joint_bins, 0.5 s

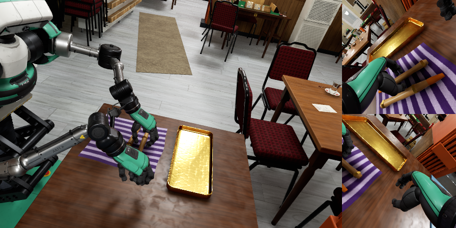R joints 71 40 -33 92 48 -84 17, 665 -238 858, 0 0 -100, 98 18 0, 39, tips 14 20 124, 24 73 125, 6 74 125, -9 40 66, -22 39 60. L joints 100 17 -82 85 49 -81 69, 637 -23 818, -1 0 -100, -100 -1 1, 31, tips 15 -24 124, 24 -70 125, 6 -70 125, -10 -40 65, -22 -39 60. Torso joints 123. Base. Camera 770 -746 1464, -5 83 -56, 97 18 17

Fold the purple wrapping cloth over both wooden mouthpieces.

134 117 122 123 121 127 133 103 128 128 128 128 128 128 128 128 128 128 128 128 128 128 128 135 142 138 129 141 130 104 93 128 129 128 128 126 128 128 126 128 128 128 128 128 128 128 128 128 128 128
